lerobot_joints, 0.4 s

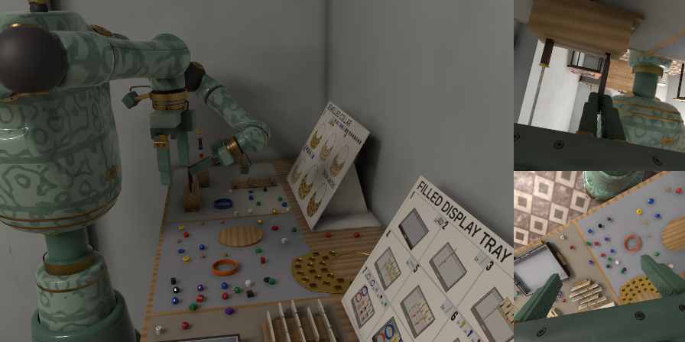R joints 105 48 -102 124 -116 100 -135, 364 -183 286, 0 0 -100, 0 100 0, 110. L joints 65 47 -99 78 -108 133 -8, 267 289 123, -88 -22 -42, 24 -97 0, 7. Torso joints 454. Base. Camera 651 -1083 591, -13 94 -32, 99 13 -4
{"right_j1.pos": 104.8, "right_j2.pos": 47.6, "right_j3.pos": -101.9, "right_j4.pos": 124.4, "right_j5.pos": -115.7, "right_j6.pos": 99.9, "right_j7.pos": -135.1, "right_grip.pos": 100, "left_j1.pos": 64.8, "left_j2.pos": 47.4, "left_j3.pos": -99.3, "left_j4.pos": 77.7, "left_j5.pos": -107.5, "left_j6.pos": 133.5, "left_j7.pos": -7.7, "left_grip.pos": 6, "t1.pos": 453.7, "forward.pos": 0.0, "left.pos": 0.0, "turn_left.pos": 0.0}

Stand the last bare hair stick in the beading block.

{"right_j1.pos": 104.8, "right_j2.pos": 47.6, "right_j3.pos": -101.9, "right_j4.pos": 124.4, "right_j5.pos": -115.7, "right_j6.pos": 99.9, "right_j7.pos": -135.1, "right_grip.pos": 100, "left_j1.pos": 64.4, "left_j2.pos": 46.7, "left_j3.pos": -99.6, "left_j4.pos": 76.9, "left_j5.pos": -108.0, "left_j6.pos": 132.9, "left_j7.pos": -7.7, "left_grip.pos": 0, "t1.pos": 453.8, "forward.pos": 0.2, "left.pos": 0.2, "turn_left.pos": 0.0}
